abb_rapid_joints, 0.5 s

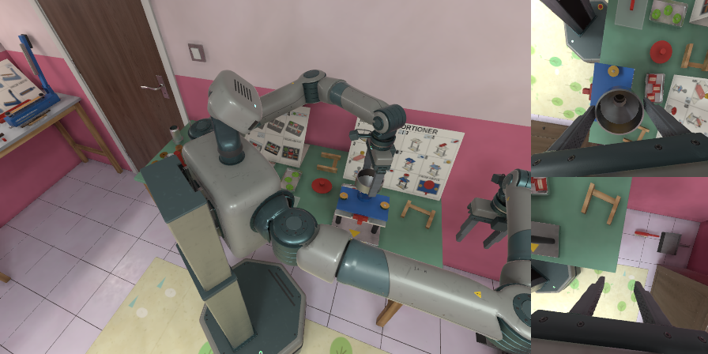R joints 92 64 -86 93 -89 94 -6, 609 -469 197, 0 0 -100, 57 -82 0, 63. L joints 98 -3 -83 95 98 -97 -119, 491 -142 265, 0 0 -100, 61 79 0, 102. Torso joints 702. Base. Camera -127 -495 987, 34 60 -73, 83 -56 -7
T_ROB_R: MoveAbsJ [91.6,64.3,-86.2,93.5,-89.0,94.3,-5.8], vmax, fine, tool0;
T_ROB_R: g_MoveTo 63.4;
T_ROB_L: MoveAbsJ [98.4,-2.8,-82.6,94.5,98.3,-96.6,-119.4], vmax, fine, tool0;
T_ROB_L: g_MoveTo 102.2;
Set_torso [702.1];
Set_base [0.0,0.0,0.0];

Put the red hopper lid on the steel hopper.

T_ROB_R: MoveAbsJ [91.6,64.3,-86.2,93.5,-89.0,94.4,-5.7], vmax, fine, tool0;
T_ROB_L: MoveAbsJ [101.4,0.4,-79.3,95.8,101.9,-99.6,-120.2], vmax, fine, tool0;
Set_base [0.0,0.1,0.0];
